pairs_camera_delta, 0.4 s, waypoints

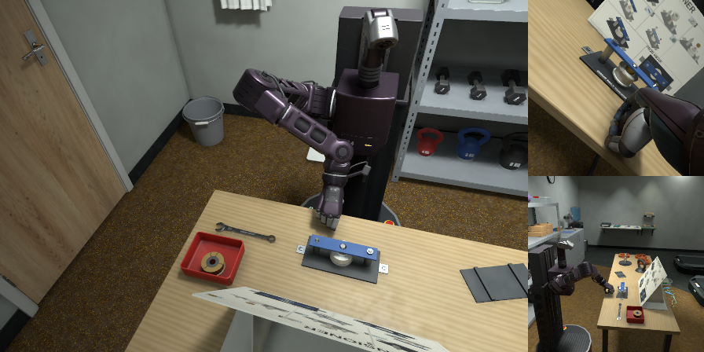R 188 131 941, 6 73 68, -27 67 -69, 4, tips 14 26 90, 15 48 91, 5 37 59, -9 34 53, -17 33 48. Base. Camera 771, -8 -70 -71

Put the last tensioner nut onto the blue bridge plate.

position x=-4 y=-13 z=-18 rotation rx=+0.4 ry=+0.3 rz=+0.1 grip=-4 thumb thumb_x=+1 thumb_y=+4 thumb_z=-1 index index_x=+1 index_y=-5 index_z=-2 middle middle_x=+0 middle_y=+0 middle_z=-3 ring ring_x=+0 ring_y=+0 ring_z=-2 little little_x=+0 little_y=+0 little_z=-3 | base forward=+0 left=+0 turn_left=+0.0
